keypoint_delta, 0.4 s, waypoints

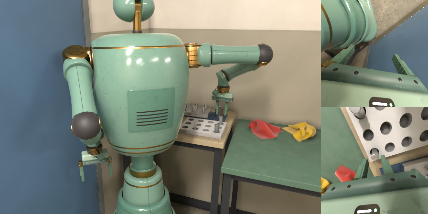R 344 506 1428, 0 100 0, -88 0 47, 36. L -287 673 1049, 0 100 0, -95 0 -31, 110. Base. Camera 1448, 0 31 95, 100 0 0

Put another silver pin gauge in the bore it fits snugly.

R503542500 L500500500
